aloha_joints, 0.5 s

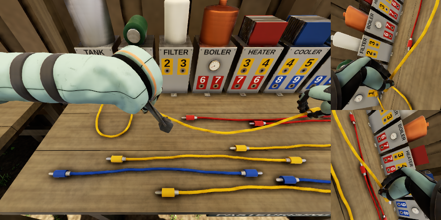R joints 66 116 -42 126 94 -59 39, 511 -387 117, 16 -31 -94, 94 33 5, 7, tips 13 31 103, 18 49 105, 3 52 105. L joints 113 51 -70 120 97 -113 99, 530 49 117, 19 29 -94, -91 41 -5, 7, tips 13 -28 104, 17 -46 106, 3 -49 105. Torso joints 112. Base. Head 0 27. Camera 249 -2 392, 70 0 -71, 0 -100 0
[1.967, 0.886, -1.227, 2.088, 1.698, -1.977, 1.735, 0.09, 0.013, -0.028, 0.104, 0.017, -0.046, 0.106, 0.003, -0.049, 0.105, 1.155, 2.031, -0.736, 2.205, 1.646, -1.035, 0.687, 0.08, 0.013, 0.031, 0.103, 0.018, 0.049, 0.105, 0.003, 0.052, 0.105, 0.112, 0.000, 0.000, 0.000, 0.001, 0.473]

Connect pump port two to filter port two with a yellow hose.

[1.718, 1.082, -0.875, 2.062, 1.699, -1.587, 0.820, 0.00, 0.014, -0.047, 0.097, 0.017, -0.032, 0.100, 0.003, -0.043, 0.102, 1.384, 1.659, -0.673, 2.107, 1.918, -1.224, 0.279, 0.00, 0.015, 0.047, 0.098, 0.017, 0.038, 0.101, 0.003, 0.044, 0.102, 0.112, 0.000, 0.000, 0.000, 0.002, 0.474]
